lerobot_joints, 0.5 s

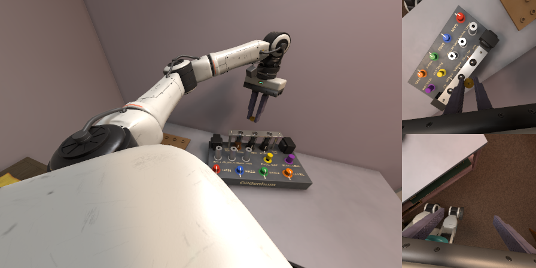R joints 110 63 -77 123 -64 110 -114, 330 -260 1093, 0 0 -100, 0 -100 0, 128. L joints 96 52 -80 72 -91 105 34, 532 395 1026, -1 0 -100, -24 97 0, 23. Torso joints 358. Base. Head 62 40. Camera 110 75 1337, 36 68 -64, 88 -47 0
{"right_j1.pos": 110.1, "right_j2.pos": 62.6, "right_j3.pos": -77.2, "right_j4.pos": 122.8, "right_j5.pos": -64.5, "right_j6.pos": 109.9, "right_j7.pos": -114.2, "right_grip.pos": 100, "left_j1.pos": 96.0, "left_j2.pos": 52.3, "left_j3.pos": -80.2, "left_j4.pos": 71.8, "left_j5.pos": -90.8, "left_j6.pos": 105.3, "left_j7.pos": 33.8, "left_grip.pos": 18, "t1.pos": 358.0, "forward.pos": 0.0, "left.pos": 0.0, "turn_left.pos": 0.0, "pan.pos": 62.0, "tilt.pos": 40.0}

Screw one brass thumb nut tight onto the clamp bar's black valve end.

{"right_j1.pos": 110.0, "right_j2.pos": 62.6, "right_j3.pos": -77.2, "right_j4.pos": 122.8, "right_j5.pos": -64.5, "right_j6.pos": 109.8, "right_j7.pos": -114.2, "right_grip.pos": 100, "left_j1.pos": 99.4, "left_j2.pos": 28.2, "left_j3.pos": -81.5, "left_j4.pos": 40.9, "left_j5.pos": -94.3, "left_j6.pos": 104.5, "left_j7.pos": 26.0, "left_grip.pos": 0, "t1.pos": 358.0, "forward.pos": 0.0, "left.pos": 0.0, "turn_left.pos": 0.0, "pan.pos": 62.0, "tilt.pos": 40.0}
